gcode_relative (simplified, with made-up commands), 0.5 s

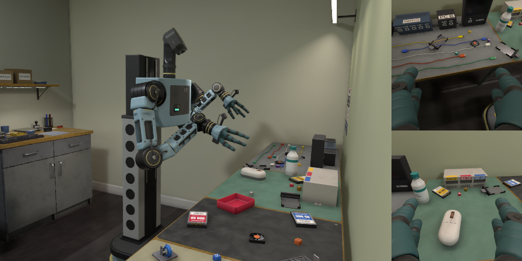R 442 -47 151, 94 -6 -34, -6 -100 0, 112, tips 19 -66 131, 19 66 131, -19 66 131, -19 -66 131. L 286 442 232, 73 -13 -67, -18 -98 -1, 112, tips 19 66 131, 19 -66 131, -19 -66 131, -19 66 131. Base. Camera 830 -1292 386, -43 89 -14, 90 44 2

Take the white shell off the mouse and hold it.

T1 G91 G1 X-2.8 Y-0.6 Z-12.4 A3.1 B-2.0 C1.4 S81.2
T1 M100 (thumb) 0.0 13.1 0.3
T1 M100 (index) 0.0 -14.2 0.8
T1 M100 (middle) 0.0 -14.2 0.8
T1 M100 (ring) 0.0 14.2 0.9
T2 G91 G1 X67.0 Y-70.0 Z-42.4 A-13.6 B4.3 C-8.2 S80.6
T2 M100 (thumb) 0.0 -13.7 0.8
T2 M100 (index) 0.0 15.3 1.4
T2 M100 (middle) 0.0 15.3 1.4
T2 M100 (ring) 0.0 -15.3 1.4
